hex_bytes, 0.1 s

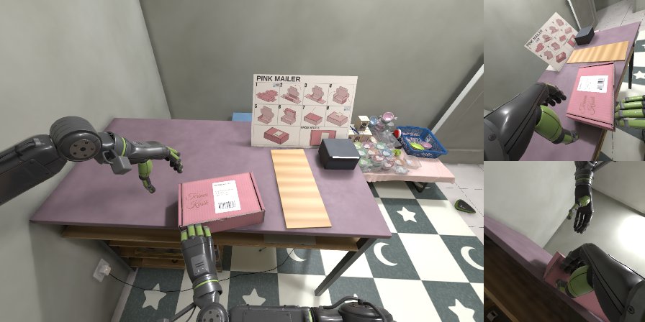R -145 586 273, -27 62 74, -22 -79 58, 20, tips 15 29 125, 21 64 125, 4 64 125, -12 65 121, -27 67 109. L -202 431 369, 8 100 -1, -63 4 -78, 70, tips 15 -4 125, 21 -89 126, 4 -90 125, -13 -90 121, -28 -92 108. Base. Head 3 46. Camera 1430, 0 71 71, 100 0 0

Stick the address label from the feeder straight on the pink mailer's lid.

7F583E851800800800C98800800800800800800800800800800800800800800800800800800800800800452800800800800800800800800800800800800800800800800800800800800
